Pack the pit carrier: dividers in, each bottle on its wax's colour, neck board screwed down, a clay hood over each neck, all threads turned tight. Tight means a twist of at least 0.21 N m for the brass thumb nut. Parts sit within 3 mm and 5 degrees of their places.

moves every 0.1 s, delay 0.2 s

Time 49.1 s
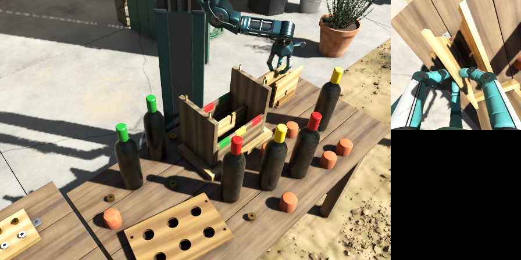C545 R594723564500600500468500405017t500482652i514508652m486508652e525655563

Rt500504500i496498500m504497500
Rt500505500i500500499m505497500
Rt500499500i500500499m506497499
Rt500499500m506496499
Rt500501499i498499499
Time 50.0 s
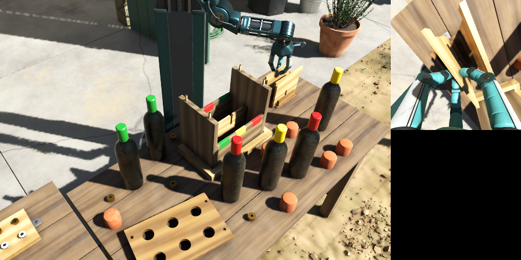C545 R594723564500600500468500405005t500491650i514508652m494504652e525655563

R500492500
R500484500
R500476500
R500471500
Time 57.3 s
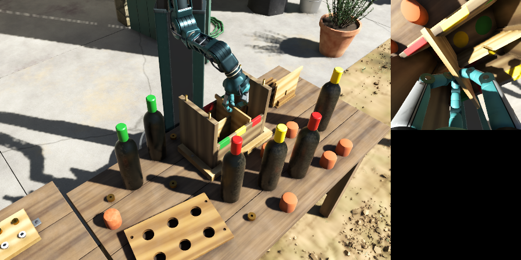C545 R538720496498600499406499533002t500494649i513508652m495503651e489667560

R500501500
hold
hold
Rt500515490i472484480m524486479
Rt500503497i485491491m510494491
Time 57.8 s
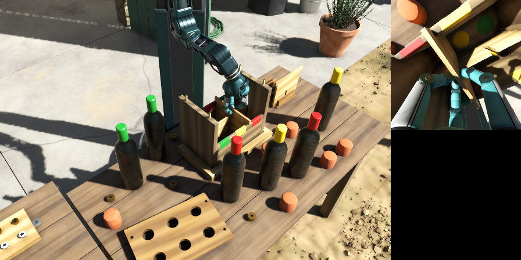C545 R538722496498600499406499533002t500493649i513508652m495503651e489667560

Rt500489502i501500499m492505500
Rt500484503i507504500m485508501
Rt500482504i507504501m484509502
Rt500489502i507504501m486508502
Rt500497501i503502501m495503501
Rt500501500i501500500m500500501
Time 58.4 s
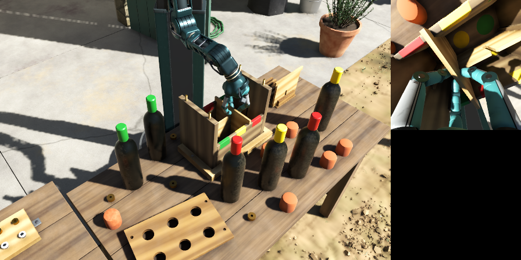C545 R538722496498600499406499533028t500477652i519511652m481511652e489667560

Rm502499500
hold
R500494500
R500485500
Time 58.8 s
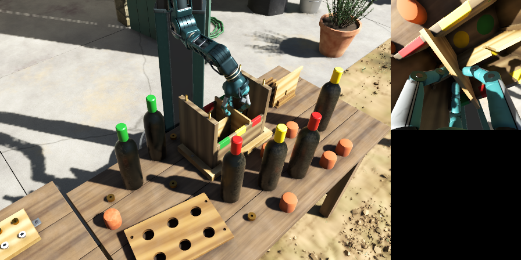C545 R538722496498600499406499533031t500476653i521512652m479512653e489667560

R500476500t500498500i501501500m499501500
R500471500
R501465500500497501500
R505460500501493501500
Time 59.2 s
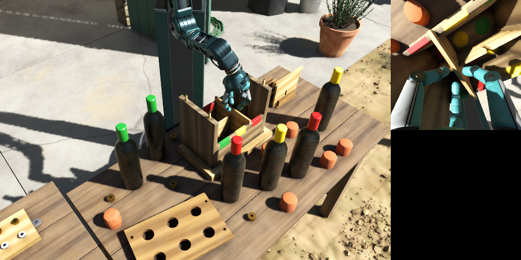C545 R538713496499600498406499533033t500475653i521512652m479512653e489667560

R508458501501488501500
R510460504501485502500
R512464508501483502500
R514468511501482502500
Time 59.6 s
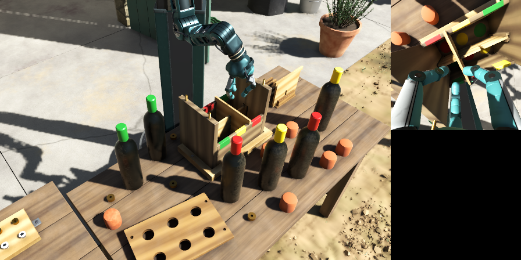C545 R541696497497600499402497518034t500474653i522513653m478513653e494665553

R515475515500482501500
R518481518500483500500
R522488523501483500500
R527494526501483500500
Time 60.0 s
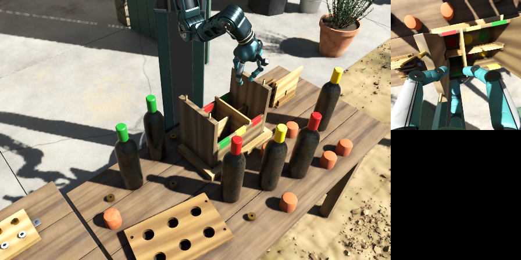C545 R547685503496600498400496492034t500474653i522513653m478513653e499662548

R532501528501483499500
R536505529501482499500
R537509528501481499500
R537512526501481499500
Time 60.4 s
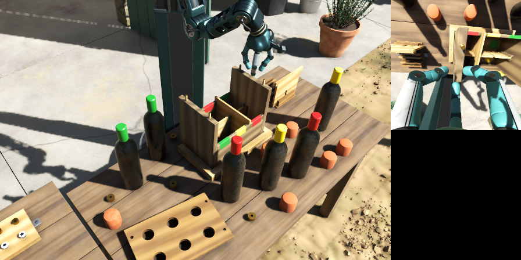C545 R560685515497600498406496467034t500474653i522513653m478513653e505661550

R536514524501482500500
R535515524501482500500
R535515524501481499500
R534516524501481499500
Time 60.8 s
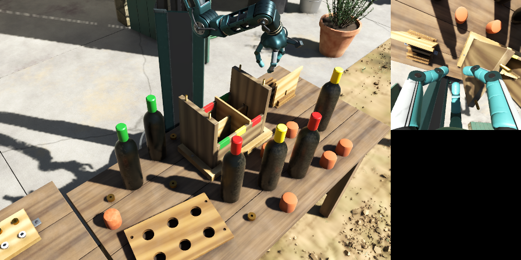C545 R576690525497600498418496443034t500474653i522513653m478513653e513658551

R533516525501482499500
R531516527501482499500
R529516529501481499500
R528517530501481499500
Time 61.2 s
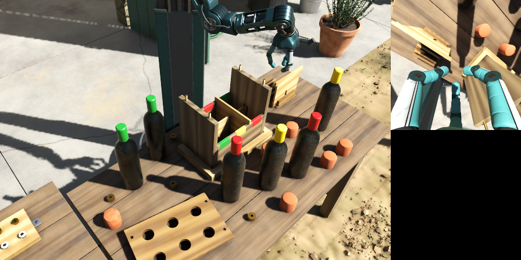C545 R590697536498600499437498422034t500474653i522513653m478513653e523654553

R525518530501482499500
R522519530501484499500
R517518525501487499500
R510516517501491499500
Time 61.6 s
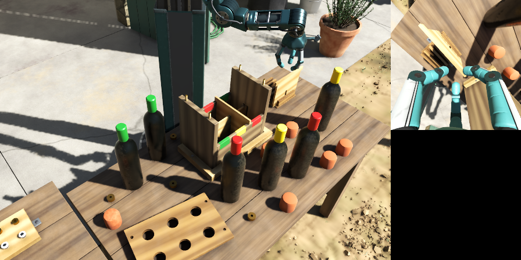C545 R601705549499600499459499409034t500474653i522513653m478513653e532649556

R505511509501495499500
R501505504
hold
hold
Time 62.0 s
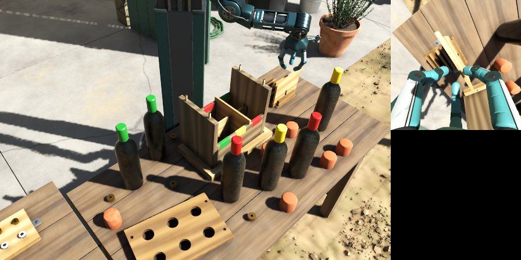C545 R604710554500600500468500405034t500474653i522513653m478513653e536646557

hold
R499509499
R499518499
R499524499
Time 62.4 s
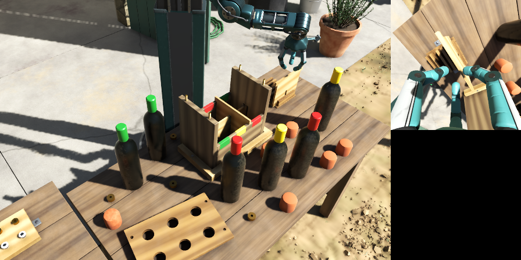C545 R604711554500600500468500405034t500474653i522513653m478513653e536646557

R500524499t500503500i498499500m503498500
R500522499499500499500t500503499i496498499m504498499
R500517500t500510496i488493494m512493494
R500510501t500502499i498499499m502499499
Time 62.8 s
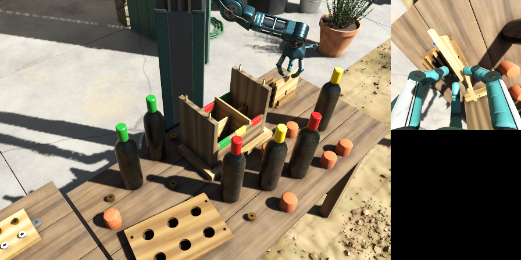C545 R603721554500600500468500405030t500476652i521512652m480511653e538644556

Rt500506498i493496497m508496497
R500500500t500497502i504502503m496503503
Rt500501500i499499500m501499500
Rt500508497i490494495m510494495
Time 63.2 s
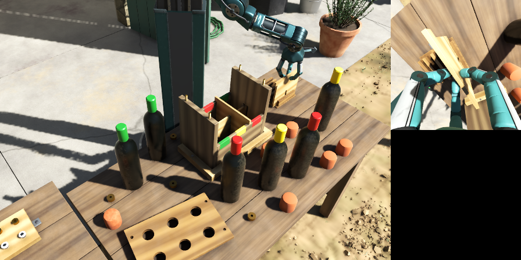C545 R604724554500600500468500405017t500482650i514508650m487508650e538643556

Rt500518491i478487486m522487486
Rt500498502i505503503m497502503
Rt500497504m492505504
hold
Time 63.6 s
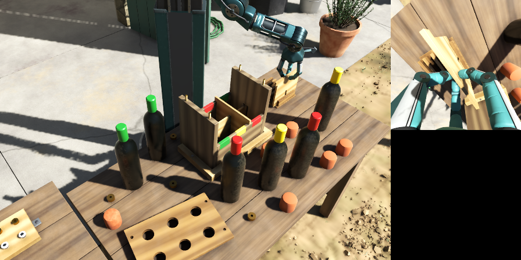C545 R603724554500600500468500405007t500489648i513507650m491505648e538643556

Rt500501502
Rt500504500
Rt500505500
Rt500505500
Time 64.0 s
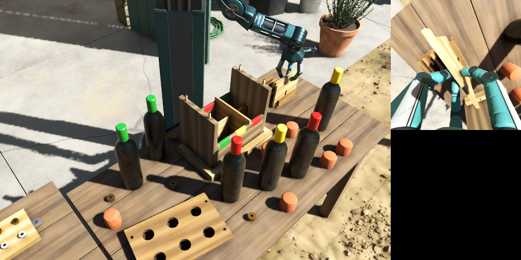C545 R603724554500600500468500405020t500486652i518511653m483510652e538643556

Rt500505500
Rt500505500
Rt500505500
Rt500506496i490494495m509495496
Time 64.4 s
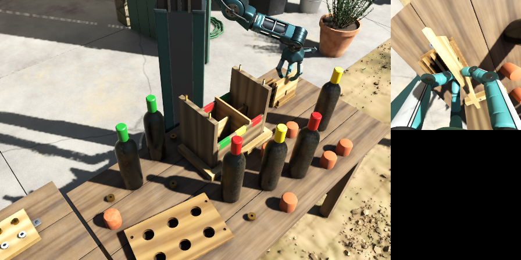C545 R603724554500600500468500405016t500492652i518511653m483510652e538643556

Rt500515491i478487488m521488489
Rt500501500i500500501m503498500
Rt500496502i502501501m499501503
Rm498501504
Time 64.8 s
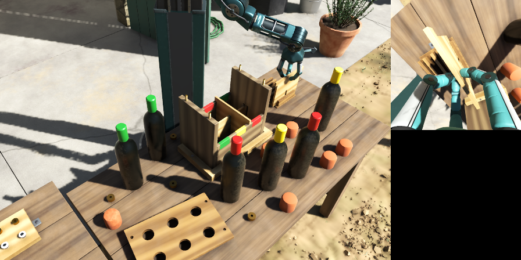C545 R603724554500600500468500405004t500496651i515509652m491505649e538643556

Rm501499502
Rm503498501
Rm505497500
Rm505497500
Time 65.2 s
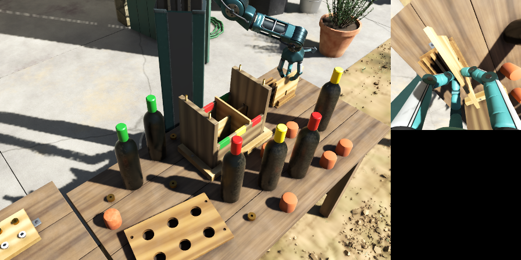C545 R603724554500600500468500405010t500492652i517510652m490506653e538643556

Rm505497499
Rt500510495i487493494m513493492
Rt500503500i498499500m504498499
Rt500503499i497498499m505497497
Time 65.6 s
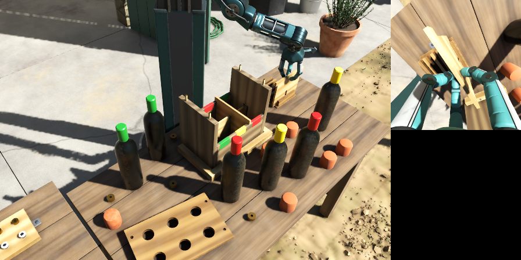C545 R603724554500600500468500405006t500492652i516509652m494504653e538643556

Rt500512493i486492492m517490489
Rt500521486i475485483m528484478
R500499500t500524483i471483478m531482472
R500492500m531482472
R500484500
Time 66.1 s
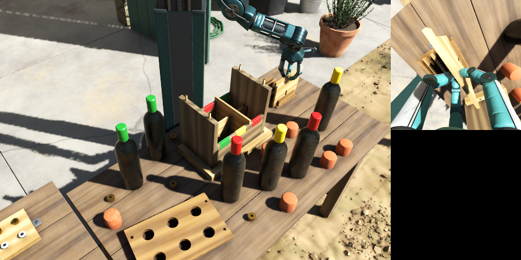C545 R603724554500600500468500405002t500494652i514508651m495503653e538644556

R500476500i473484480
R499471500
R500474500
R499483500
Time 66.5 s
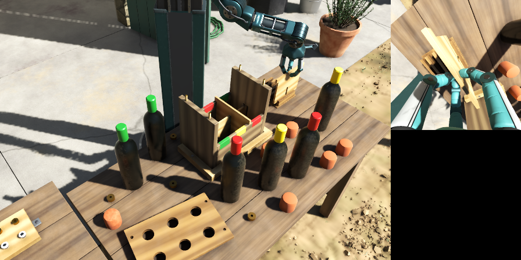C545 R604716554500600500468500405002t500494652i514508651m495503652e535646557

R499492500
R500497500
hold
hold
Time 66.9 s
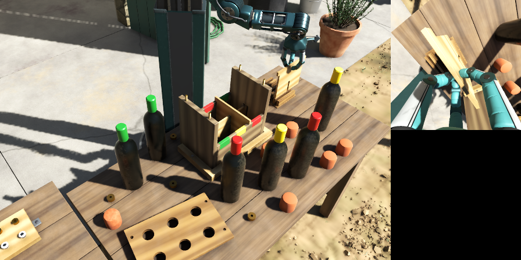C545 R603710554500600500468500405002t500494652i514508651m495503652e535647557

R499490498500501501500
R498480494500502501500
R496472486500506501500
R492470478499510502500
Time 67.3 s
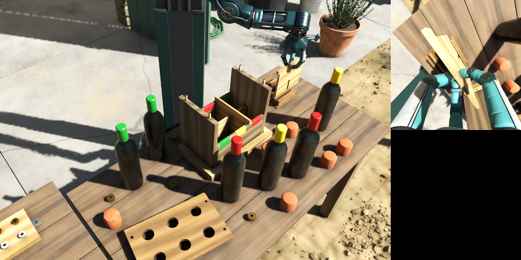C545 R603706553500600500466499406002t500494652i514508651m495503652e535647557

R489468470499514503500
R487468464499517503500
R486469463500519502500
R486470464500519502500
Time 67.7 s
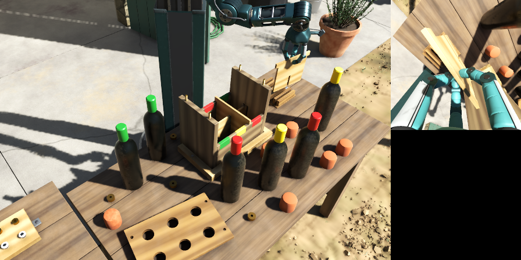C545 R599693541496600499449497414002t500494652i514508651m495503652e532647552

R486470465501519501500
R486469466501519500500
R485467468502519500500
R485465470502519499500
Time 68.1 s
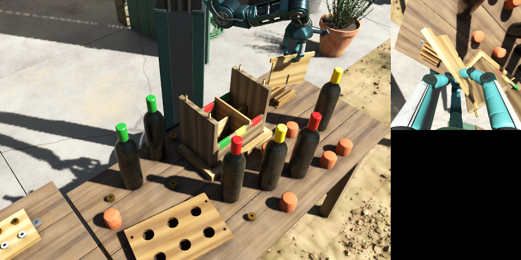C545 R593680526495600502427498432002t500494652i514508651m495503652e530646545

R484463471503519498500
R483462472503519497500
R480463472503519497500
R478464473502518496500
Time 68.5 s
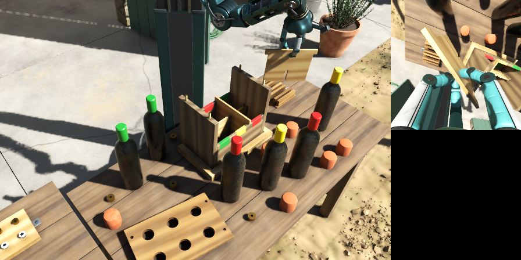C545 R586664514499600507411503455002t500494652i514508651m495503652e528644536

R476469474502517496500
R474474475502517497500
R473481477502515497500
R473488479501514498500
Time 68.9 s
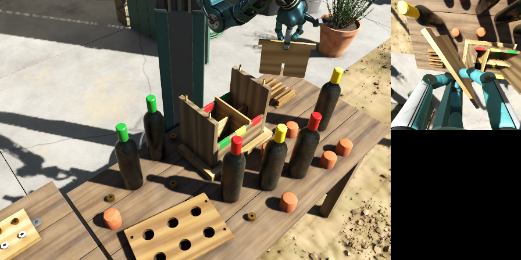C545 R576651502507599509403509480002t500494652i514508651m495503652e523642528

R472496480500513499500
R471502480500512499500
R469509480500511499500
R466515480499511500500
